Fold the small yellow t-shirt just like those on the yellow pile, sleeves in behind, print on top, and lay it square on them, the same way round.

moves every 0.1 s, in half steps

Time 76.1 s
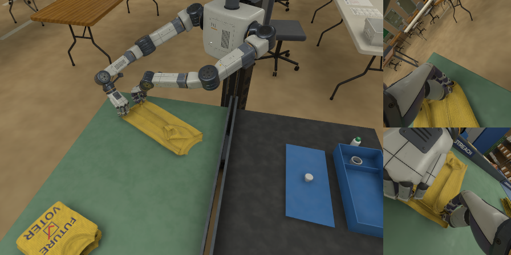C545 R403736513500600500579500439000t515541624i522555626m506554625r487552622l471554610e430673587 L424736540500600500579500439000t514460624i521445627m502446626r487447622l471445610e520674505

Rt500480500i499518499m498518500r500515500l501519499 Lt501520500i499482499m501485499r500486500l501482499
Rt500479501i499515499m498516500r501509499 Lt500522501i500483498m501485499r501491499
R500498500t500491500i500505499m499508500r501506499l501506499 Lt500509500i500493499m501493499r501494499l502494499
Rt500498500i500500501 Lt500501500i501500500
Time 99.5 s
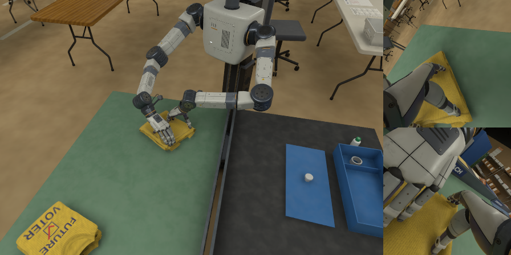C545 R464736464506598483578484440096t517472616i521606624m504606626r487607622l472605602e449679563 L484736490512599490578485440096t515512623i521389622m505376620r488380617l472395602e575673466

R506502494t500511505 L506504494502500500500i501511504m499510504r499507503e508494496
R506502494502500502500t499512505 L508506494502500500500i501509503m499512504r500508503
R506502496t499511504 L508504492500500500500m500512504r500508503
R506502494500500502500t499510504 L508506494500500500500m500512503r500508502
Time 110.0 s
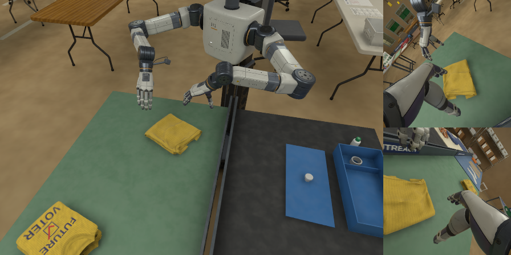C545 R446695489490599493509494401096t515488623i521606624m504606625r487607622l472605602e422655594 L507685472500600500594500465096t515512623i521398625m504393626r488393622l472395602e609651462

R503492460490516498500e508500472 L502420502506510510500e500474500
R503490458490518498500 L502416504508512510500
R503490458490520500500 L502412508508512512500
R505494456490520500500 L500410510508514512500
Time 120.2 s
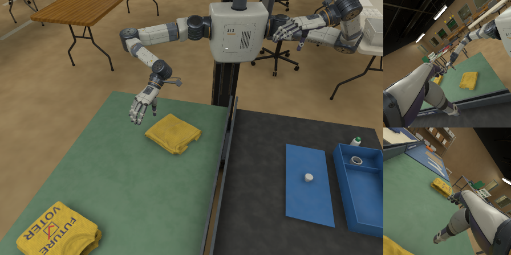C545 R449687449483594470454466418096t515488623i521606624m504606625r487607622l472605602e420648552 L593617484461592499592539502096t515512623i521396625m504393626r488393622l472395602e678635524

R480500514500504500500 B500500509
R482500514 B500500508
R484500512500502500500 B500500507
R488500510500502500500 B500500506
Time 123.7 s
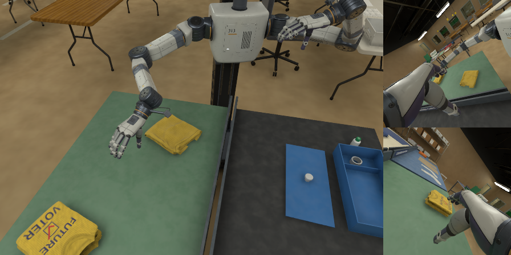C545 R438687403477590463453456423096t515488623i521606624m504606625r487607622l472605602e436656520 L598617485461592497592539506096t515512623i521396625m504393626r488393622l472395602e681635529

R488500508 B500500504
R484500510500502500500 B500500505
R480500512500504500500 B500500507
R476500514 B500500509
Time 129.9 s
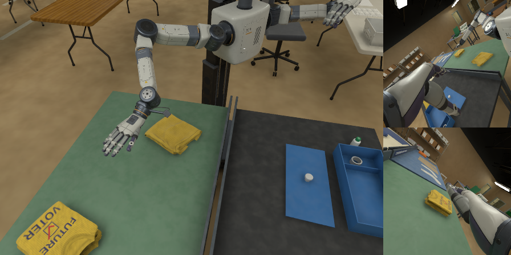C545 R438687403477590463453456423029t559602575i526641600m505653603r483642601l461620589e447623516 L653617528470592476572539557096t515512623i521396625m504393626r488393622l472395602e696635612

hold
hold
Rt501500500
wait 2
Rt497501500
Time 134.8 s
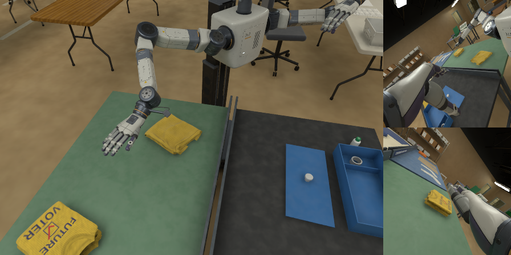C545 R438687403477590463453456423030t555604574i527644596m504654602r483644598l460621588e447627518 L653624528470592476572539557096t515512623i521396625m504393626r488393622l472395602e696642612

Re502522508 L500534500e500534500
Re502522508 L500536500e500536500
Re502524508 L500538500e500540500
Re502526508 L500542500e500542500
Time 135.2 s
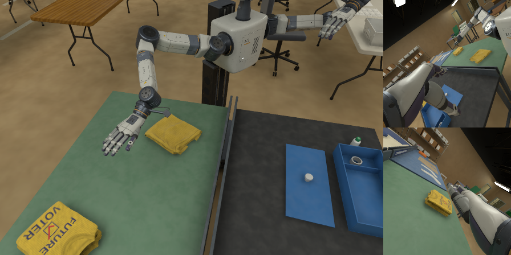C545 R438687403477590463453456423030t555604574i527644596m504654602r483645598l460621588e448632520 L653632528470592476572539557096t515512623i521396625m504393626r488393622l472395602e696649612

Re502528508 L500544500e500544500
Re502528508 L500546500e500546500
Re502528508 L500546500e500546500
Re504526506 L500546500e500544502
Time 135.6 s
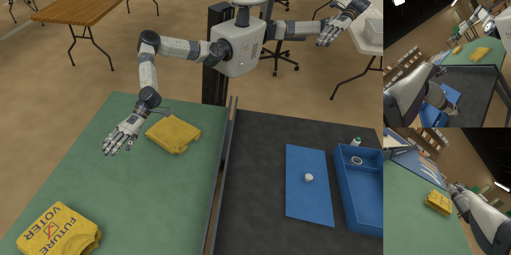C545 R438687403477590463453456423030t555604574i527644596m504654602r483645598l460621588e448638521 L653642528470592476572539557096t515512623i521396625m504393626r488393622l472395602e696658612

Re504528506 L500550500e500546502
Re504530506 L500548500e500546502
Re504530506 L500548500e500548500
Re504530504 L500548500e500546500
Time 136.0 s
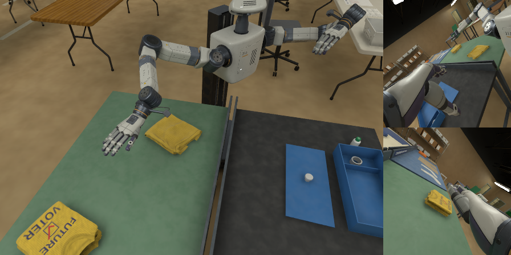C545 R438687403477590463453456423030t555604574i527644596m504654602r483645598l460621588e449644522 L653652528470592476572539557096t515512623i521396625m504393626r488393622l472395602e696668612

Re504530504 L500542500e500542500
Re504532504 L500542500e500542500
Re504534504 L500542500e500544498
Re504534502 L500544500e500544498
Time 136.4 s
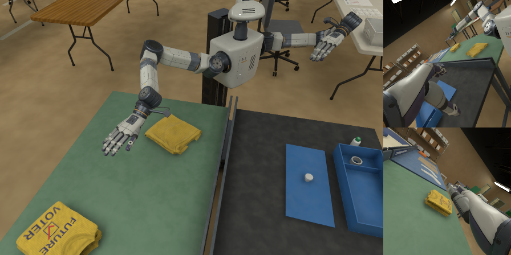C545 R438687403477590463453456423030t555604574i527644596m504654602r483645598l460621588e450650523 L653660528470592476572539557096t515512623i521396625m504393626r488393622l472395602e696677612

Re504532502 L500540500e500542498
Re504530500 L500538500e500538498
Rl500502497e504530500 L500534500e500536498
Re506530500 L500532500e500534498
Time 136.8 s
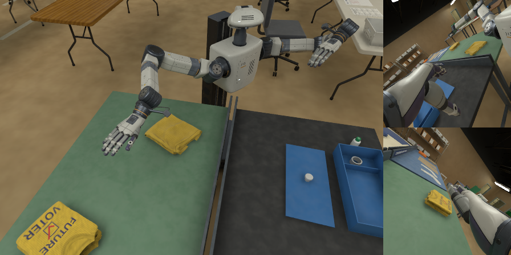C545 R438687403477590463453456423030t555604574i527644596m504654602r483645598l460621588e451656523 L653667528470592476572539557096t515512623i521396625m504393626r488393622l472395602e696685612

R500502500e504526500 L500528500e500530498
Re504522500 L500526500e500526498
Re502516500 L500520500e500520500
Re502514500 L500518500e500518500
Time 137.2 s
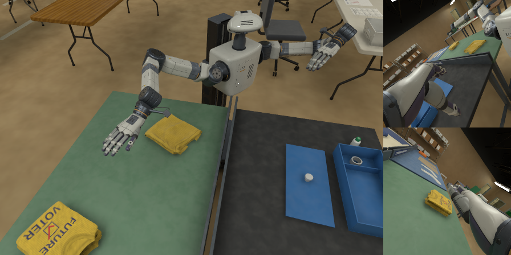C545 R438687403477590463453457423030t555604574i527644596m504654602r483645598l461621588e452661523 L653673528470592476572539557096t515512623i521396625m504393626r488393622l472395602e696691612

L500512500e500512500
L500510500e500510500
L500506500
hold
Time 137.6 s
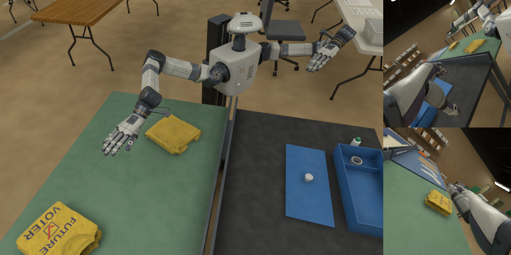C545 R438687403477590463453457423030t555604574i527644596m504654602r483645598l461621588e452663523 L653675528470592476572539557096t515512623i521396625m504393626r488393622l472395602e696693612

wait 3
R498508496
R498516490
R496522486
R496524484
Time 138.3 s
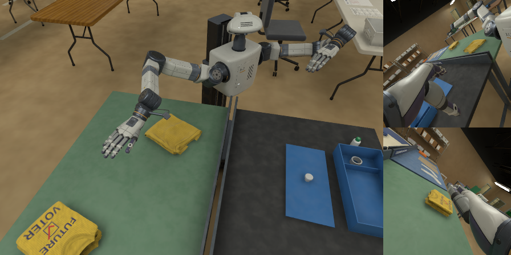C545 R437689402477590463453456423030t555604574i527644596m504654602r483645598l461621588e452664522 L653675528470592476572539557096t515512623i521396625m504393626r488393622l472395602e696693612

R494528480498500500500
R492530478
R490536474
R490542470500500502500
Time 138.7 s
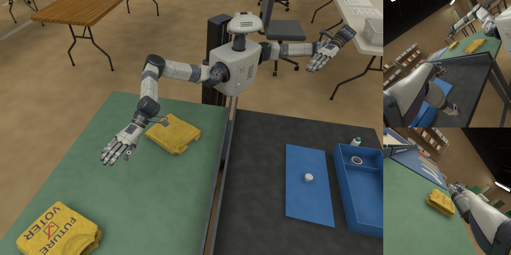C545 R436696397477590462453456423030t555604574i527644596m504654602r483645598l461621588e452667518 L653675528470592476572539557096t515512623i521396625m504393626r488393622l472395602e696693612

R487548466498500502500
R483554462
R481558458
R479560456498502502500
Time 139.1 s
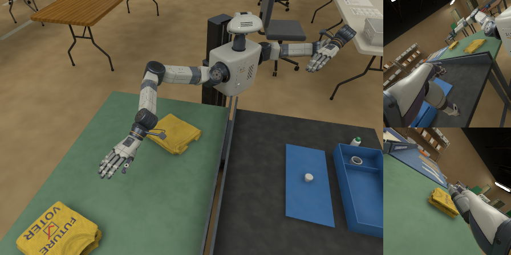C545 R433706390477589461454455424030t555604574i527644596m504654602r483645598l461621588e452673510 L653675528470592476572539557096t515512623i521396625m504393626r488393622l472395602e696693612

R479562454
R477562454498500502500
R477564454498500502500
R477562454496500502500
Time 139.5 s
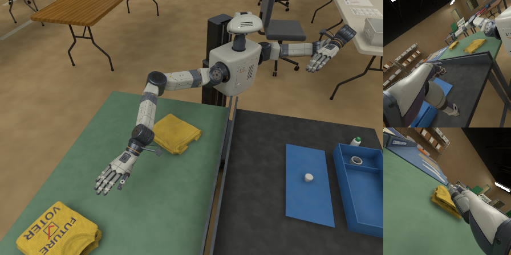C545 R428719380476589461454454424030t555604574i527644596m504654602r483645598l461621588e455682501 L653675528470592476572539557096t515512623i521396625m504393626r488393622l472395602e696693612

R477558458
R477554460
R479548462
R481544466
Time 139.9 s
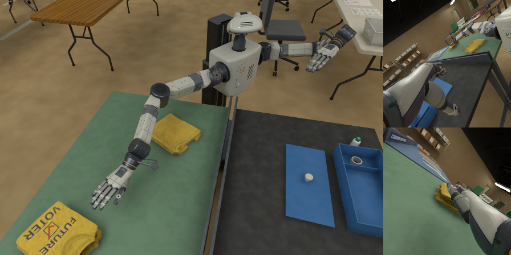C545 R424730372475588460454453425030t555604574i527644596m504654602r483645598l460621588e459692492 L653675528470592476572539557096t515512623i521396625m504393626r488393622l472395602e696693612

R484538470
R484530474
R486524478498500502500
R488524482l499502497
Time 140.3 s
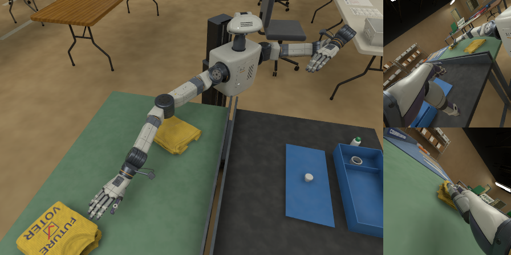C545 R420737367475588459454452425030t555604574i527644596m504654602r483645598l460621587e466702484 L653675528470592476572539557096t515512623i521396625m504393626r488393622l472395602e696693612

R488520484
R492518486
R496512492
hold
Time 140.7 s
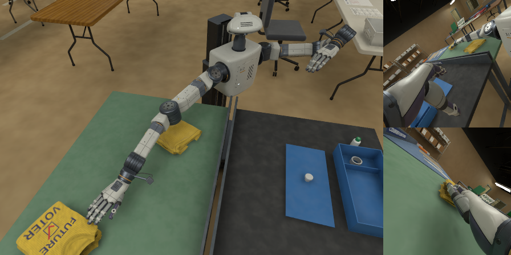C545 R419741364475588459454452425030t555604574i527644596m504654602r483645598l460621588e473707478 L653675528470592476572539557096t515512623i521396625m504393626r488393622l472395602e696693612

hold
R500498500
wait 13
Rl500502497
hold
hold
hold
hold
hold
hold
hold
hold
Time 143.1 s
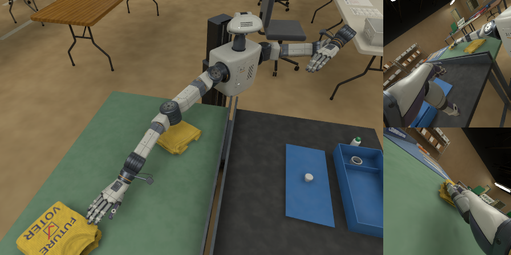C545 R419740364475588459454452425030t555604574i527644596m504654602r483645598l460621588e473707478 L653675528470592476572539557096t515512623i521396625m504393626r488393622l472395602e696693612

R500504498
R498510498
R498512496
R498510496
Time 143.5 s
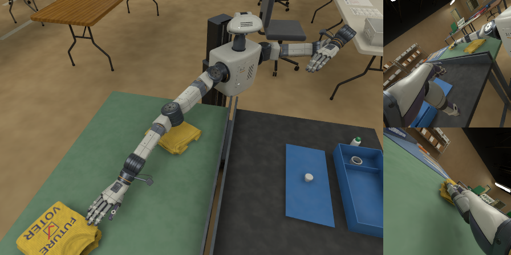C545 R418742364475588459454452425030t555604574i527644596m504654602r483645598l460621588e475708477 L653675528470592476572539557096t515512623i521396625m504393626r488393622l472395602e696693612

R500506498
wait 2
Ri500499501
hold
R500502500r499500500
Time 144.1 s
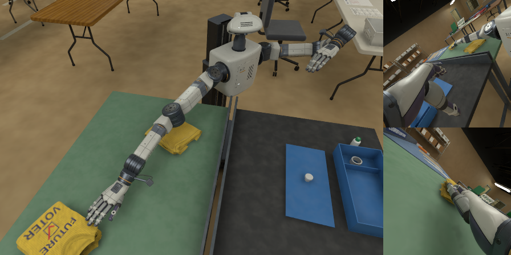C545 R418743363475587459454451425030t555604574i527644596m504654601r483645597l460621587e476708476 L653675528470592476572539557096t515512623i521396625m504393626r488393622l472395602e696693612

R500504500
hold
Rr500499501
Rm500499501
Ri500499502
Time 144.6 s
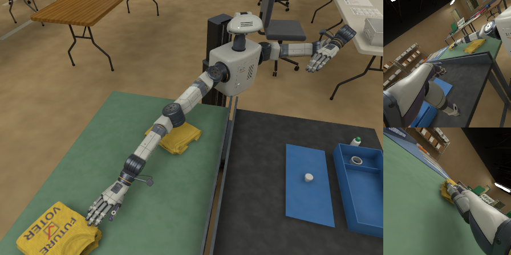C545 R418743363475587459454451425030t555604574i527644596m504654601r482645597l460621587e476708476 L653675528470592476572539557096t515512623i521396625m504393626r488393622l472395602e696693612

hold
hold
R500504500i501499501
R500506500m500499501
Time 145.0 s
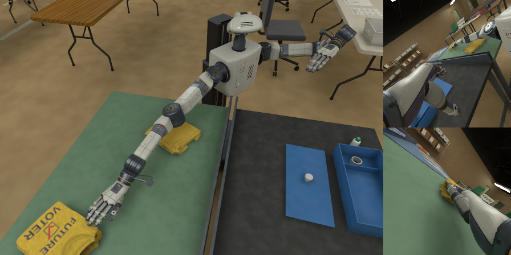C545 R418743363474587458455451425030t555604574i527644597m504654601r482645597l460622587e476708476 L653675528470592476572539557096t515512623i521396625m504393626r488393622l472395602e696693612

R500508500r500499501
Ri500500499
Ri500499500m500499502
Ri500498501
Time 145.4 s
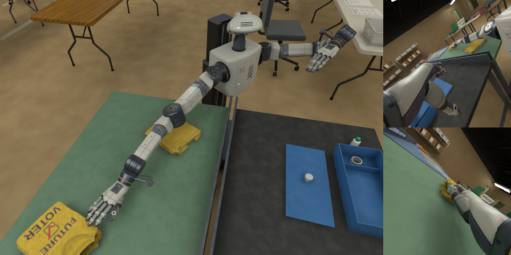C545 R418743363474587458455451426030t555604574i527644595m504654601r482645597l460622587e477708475 L653675528470592476572539557096t515512623i521396625m504393626r488393622l472395602e696693612

Ri500498503
Ri500499501m500498502r500498502
Ri500499502
R500506500i500498503r500498502
